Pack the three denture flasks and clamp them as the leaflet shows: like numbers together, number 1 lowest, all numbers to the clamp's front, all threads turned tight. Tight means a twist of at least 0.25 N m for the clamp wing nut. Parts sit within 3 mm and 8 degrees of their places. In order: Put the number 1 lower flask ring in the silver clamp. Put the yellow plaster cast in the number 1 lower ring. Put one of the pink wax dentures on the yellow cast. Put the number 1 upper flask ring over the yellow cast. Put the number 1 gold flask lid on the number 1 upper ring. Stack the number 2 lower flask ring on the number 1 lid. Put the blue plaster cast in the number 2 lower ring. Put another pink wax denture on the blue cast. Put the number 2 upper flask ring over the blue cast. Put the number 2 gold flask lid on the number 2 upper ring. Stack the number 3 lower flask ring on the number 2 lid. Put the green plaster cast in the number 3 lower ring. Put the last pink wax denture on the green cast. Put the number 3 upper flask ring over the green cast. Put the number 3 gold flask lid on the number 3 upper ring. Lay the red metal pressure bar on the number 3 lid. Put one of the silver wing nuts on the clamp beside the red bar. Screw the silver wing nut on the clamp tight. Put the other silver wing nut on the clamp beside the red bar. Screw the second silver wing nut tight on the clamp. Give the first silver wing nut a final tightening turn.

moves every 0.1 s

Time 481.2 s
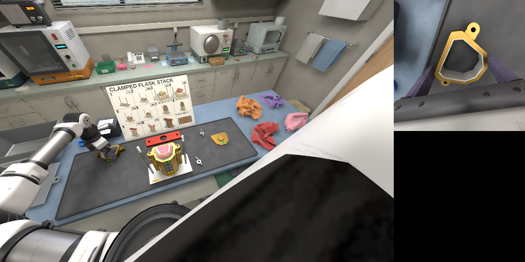C549 R384648341500600500585500447099e399580252

hold
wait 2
R503488499
R507474498
R515461496
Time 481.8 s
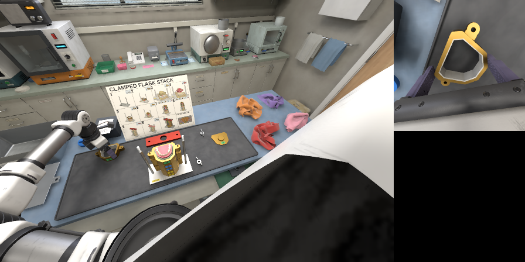C549 R386643340500600500585500447099e399578251

R522454495
R526453494
R528454493
R529455493
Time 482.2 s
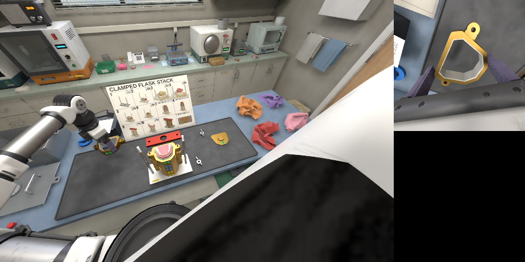C549 R396624338500600500585500447099e399567247

R530455493e503480495
R530456493
R530456493
R532457493
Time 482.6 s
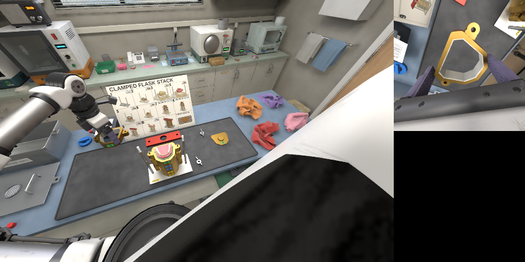C549 R409605335500600500585500447099e401558245

R535459492
R538463491
R542468490
R546475489
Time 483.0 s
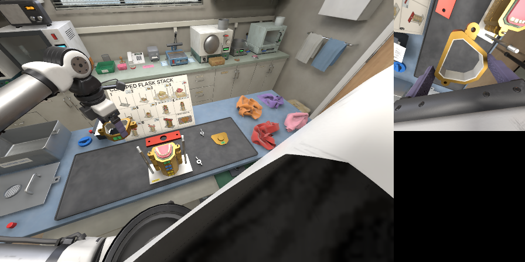C549 R426590331499600500585501447099e404548245

R548482489
R550490489
R551497488
R549507488
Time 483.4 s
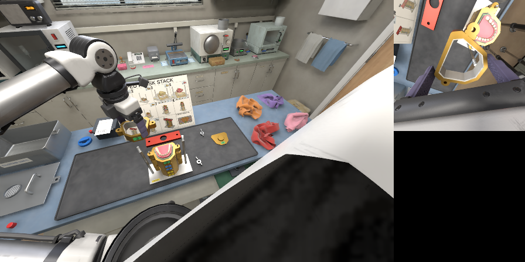C549 R447585326499600500585501447099e406542246

R546518489
R536530492500501499500e494515517
R524537495e490529519
R514534497e492524512
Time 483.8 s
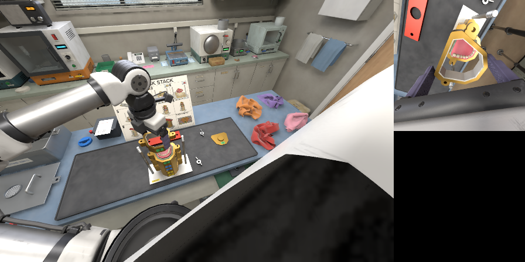C549 R462598322499600500584501446099e404548253

R506525498
R502511499
R501502500
hold
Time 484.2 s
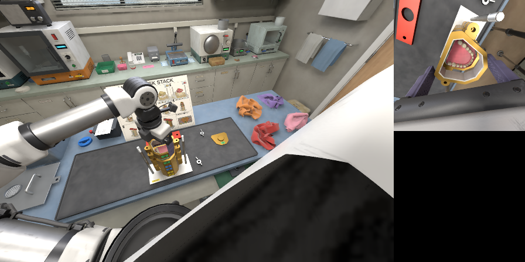C549 R464605322500600500584500446099e403551254

hold
hold
R500500500
R500501500
R500502500
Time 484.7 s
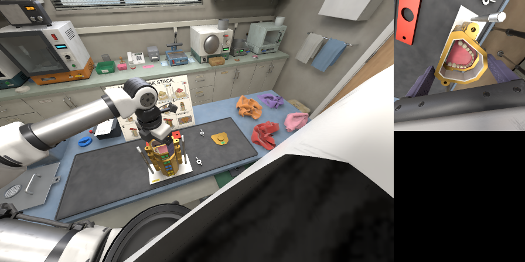C549 R464606322500600500584500446099e403551254

R500503500
R500504500
R500504500
R500504500
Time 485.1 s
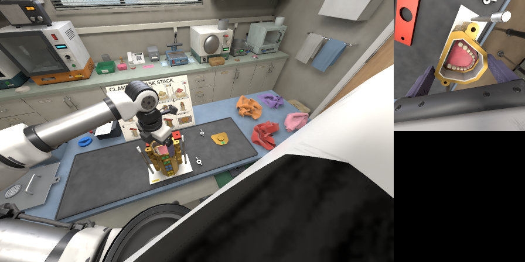C549 R464608322500600500584500446099e403552255

R500503500
R500503500
R500503500
R501503500
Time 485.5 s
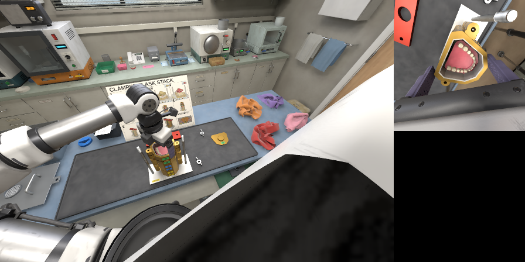C549 R464610322500600500584500446099e403553255

R501503500
R500502500
hold
hold
R500499500
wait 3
R500500500500500500511
hold
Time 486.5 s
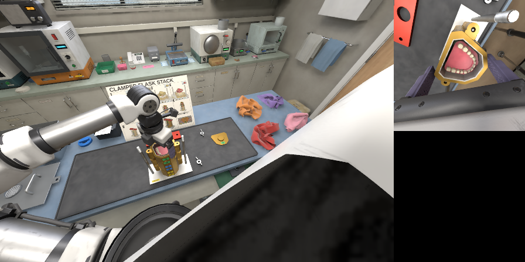C549 R464611322500600500584500446099e403553255

hold
hold
hold
hold
R501496500
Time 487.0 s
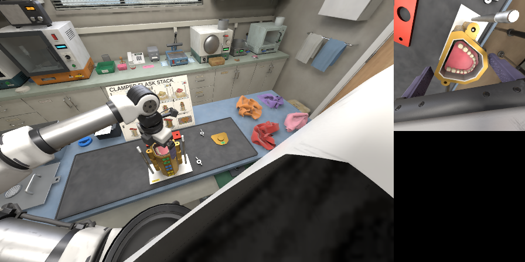C549 R464611322500600500584500446110e403553255

R502486501
R506476504
R515468510
R526472517
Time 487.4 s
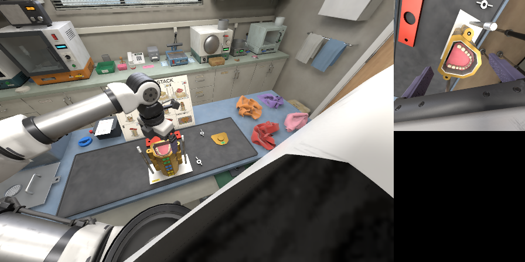C549 R467601324500600500584500446110e405548259

R535491523e514492545
R540510526e513510556
R540522527e516513555
R539527525500500500460e520508549
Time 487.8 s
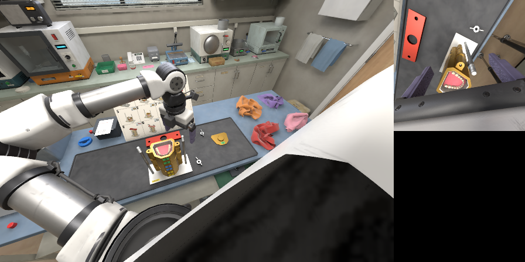C549 R484603335500600500584500446110e412549280

R539528524500500500460
R538528525501500500460
R538529525
R538529525500501499460
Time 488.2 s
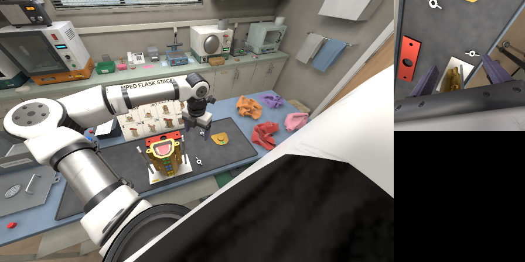C549 R501615345500600500584500446080e423552300

R538529525500502499467
R538530525
R538530525501502500500
R538529524
